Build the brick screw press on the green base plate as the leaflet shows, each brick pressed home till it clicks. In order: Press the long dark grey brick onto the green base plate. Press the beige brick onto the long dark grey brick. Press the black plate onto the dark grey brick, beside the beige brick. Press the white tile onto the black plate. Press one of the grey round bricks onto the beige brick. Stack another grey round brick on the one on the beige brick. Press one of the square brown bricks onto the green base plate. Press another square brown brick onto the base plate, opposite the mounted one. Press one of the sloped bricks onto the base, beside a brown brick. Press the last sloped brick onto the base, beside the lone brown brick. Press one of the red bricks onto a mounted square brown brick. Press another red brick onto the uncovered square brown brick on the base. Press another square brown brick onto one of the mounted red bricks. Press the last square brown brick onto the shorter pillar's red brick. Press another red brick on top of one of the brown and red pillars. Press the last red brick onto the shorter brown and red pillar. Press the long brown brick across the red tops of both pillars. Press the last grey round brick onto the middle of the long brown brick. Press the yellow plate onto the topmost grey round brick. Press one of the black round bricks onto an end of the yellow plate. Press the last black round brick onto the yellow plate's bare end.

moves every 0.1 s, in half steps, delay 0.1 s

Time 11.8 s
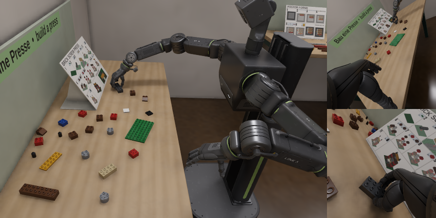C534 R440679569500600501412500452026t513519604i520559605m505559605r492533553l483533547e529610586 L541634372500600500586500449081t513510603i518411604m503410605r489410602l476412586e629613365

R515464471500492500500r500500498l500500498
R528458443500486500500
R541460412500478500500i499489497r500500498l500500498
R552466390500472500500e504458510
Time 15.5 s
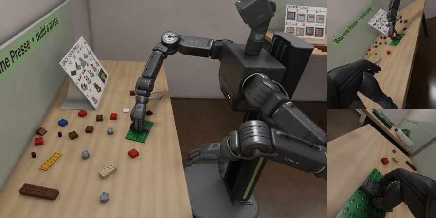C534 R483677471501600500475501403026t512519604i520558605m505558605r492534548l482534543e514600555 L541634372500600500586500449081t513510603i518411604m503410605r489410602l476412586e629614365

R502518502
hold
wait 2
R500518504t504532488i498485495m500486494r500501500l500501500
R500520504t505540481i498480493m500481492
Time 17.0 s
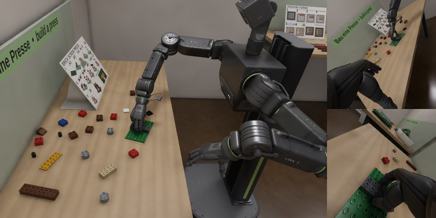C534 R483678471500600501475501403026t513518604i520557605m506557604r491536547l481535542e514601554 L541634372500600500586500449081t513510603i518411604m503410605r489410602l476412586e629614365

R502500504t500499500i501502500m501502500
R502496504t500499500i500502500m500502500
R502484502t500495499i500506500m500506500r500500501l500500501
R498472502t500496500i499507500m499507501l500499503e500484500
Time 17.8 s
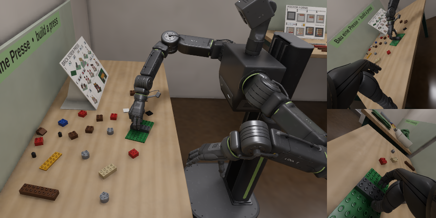C534 R480674472500600500475501403041t513512604i520565605m506566605r491534551l482533547e514599555 L541634372500600500586500449081t513510603i518411604m503410605r489410602l476412586e629613365

Rt500501500
Rr500500502l500500501
Rl500500501
Rr500500501
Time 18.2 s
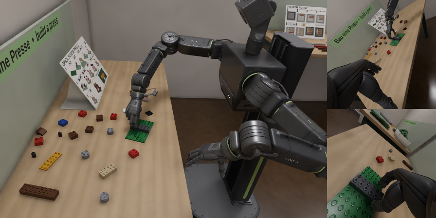C534 R477673473500600500475500403040t513513604i520565605m505565605r492533554l482532549e514600556 L541634372500600500586500449081t513510603i518411604m503410605r489410602l476412586e629613365

Rr500500501
Rl500501501
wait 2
Rt500505500i500496500m500495500
hold
Ri500496500m500496500
Rt500504500i500496500m500496500
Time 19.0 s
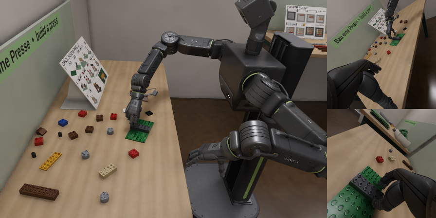C534 R477673473500600500475500403032t513517604i520561605m505561605r492533555l482533550e514600556 L541634372500600500586500449081t513510603i518411604m503410605r489410602l476412586e629613365

Rm500496500
Rt500503500i500497500m500496500
Rt500503500i500497500m500496500
Rt500503500i500497500m500496500
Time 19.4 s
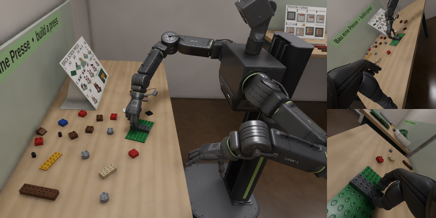C534 R477673473500600500475500403024t513520604i520558605m505556605r492533555l482533550e514600556 L541634372500600500586500449081t513510603i518411604m503410605r489410602l476412586e629613365

Rt500503500i500497500m500496500
Rt500503500i500497500m500496500
Rt500503500i500497500m500496500
Rt500503500i500496500m500496500
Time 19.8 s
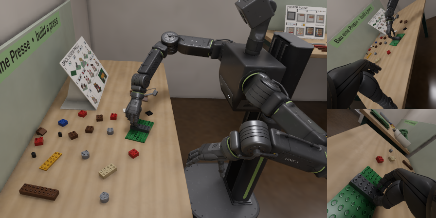C534 R477673473500600500475500403016t513524604i520554605m505551605r492533555l482533550e514600556 L541634372500600500586500449081t513510603i518411604m503410605r489410602l476412586e629613365

Rt500504500m500495500
Ri500496500m500495500
Rt499504500i500496500m500495500
Rt499504500i500496500m500495500
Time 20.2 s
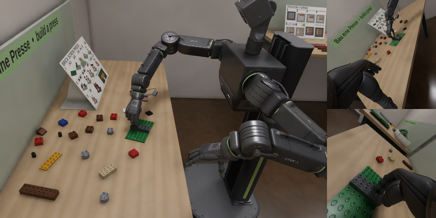C534 R477673473500600500475500403007t513528604i520549605m505546605r492533555l482533550e514600556 L541634372500600500586500449081t513510603i518411604m503410605r489410602l476412586e629613365

Rt500504500i500496500
Rt500504500i500496500
Rt500504500i500496500
Rt500504500i500497500
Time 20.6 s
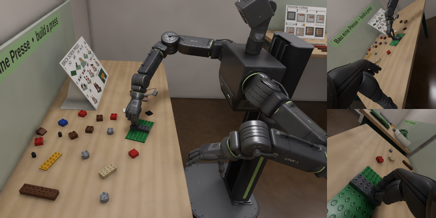C534 R477673473500600500475500403000t513532604i520544605m505542605r492533555l482533550e514600556 L541634372500600500586500449081t513510603i518411604m503410605r489410602l476412586e629613365

R502502502t500502500i500499500
R502508502t501508497i499496499m500496498r500501500l500500499
R502512502t502518492i497492496m499491495r500501498l500500498
R502516502t503526486i496487494m498487492r500500497
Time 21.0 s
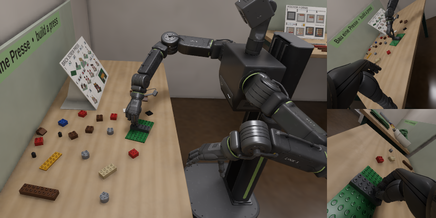C534 R477673473500600500475500403000t513535604i520542605m505541605r492534555l482533550e514601556 L541634372500600500586500449081t513510603i518411604m503410605r489410602l476412586e629613365

R502520502t504526486i496487494l501500498
R500524502m499489493r499500498l501500498
R500524500t502519490i497490495m498491495r500500498
R502526502t501513493i497494497m499493496r500500498l500500498
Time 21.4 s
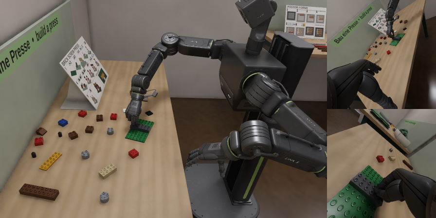C534 R477675473500600500475499403000t513539602i521539604m505539604r492534552l483533547e514602556 L541634372500600500586500449081t513510603i518411604m503410605r489410602l476412586e629613365

R504526502t501509496i497497498m499495497r500500498
Rt500503499i498500500m499498499r500501499l500501499
R502518504
R502504504r500501501l500500501
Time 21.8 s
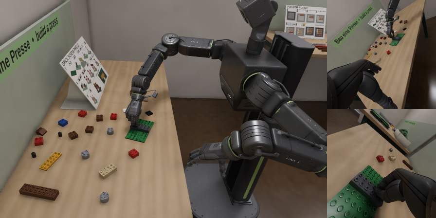C534 R477675473499600499475499403000t512539602i520540604m505538604r492534550l482534545e514603556 L542634372500600500586500449081t513510603i518411604m503410605r489410602l476412586e629613365

R502492504r499500502
R502482504t501502500
R514478499l500500501
R538482493t500505499i499496499m500498499r500500501e500466498
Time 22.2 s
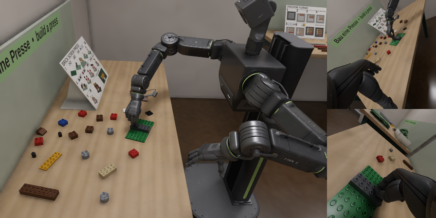C534 R477674473500600500475500403000t513538603i520542605m505539604r491534551l482534547e514602556 L541634372500600500586500449081t513510603i518411604m503410605r489410602l476412586e629613365

R558490488t500506497i498495498m500498498
R567498483t501507497m500497498r500501500
R560506488t501509497i498494498l501500499
R540514492t501510496i498493497m500496497r500500499
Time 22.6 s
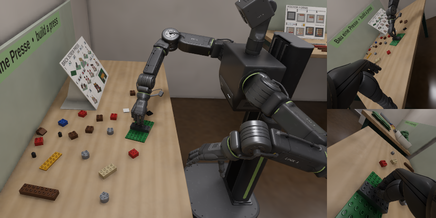C534 R485672471500600500475500403000t513538603i520543605m505539604r491535552l482534547e514596556 L541634372500600500586500449081t513510603i518411604m503410605r489410602l476412586e629613365

R520516497t501510496i498492497r500500499
R508516500t500507497i498494497m499497498r500500498l500500498
R502516502t499499500i500498499m499500500r500500498
R502516502r500501498l500501499
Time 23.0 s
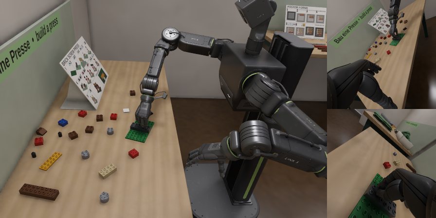C534 R489675470500600500475500403000t513539603i520542605m505540604r492535550l482534545e514595555 L541634372500600500586500449081t513510603i518411604m503410605r489410602l476412586e629613365

R502522504t500502498i499497499m500498499r500500501l500500501
R502526504t500503499m500496499
R502526504i499497499m500496499r500500502
Rl501500501
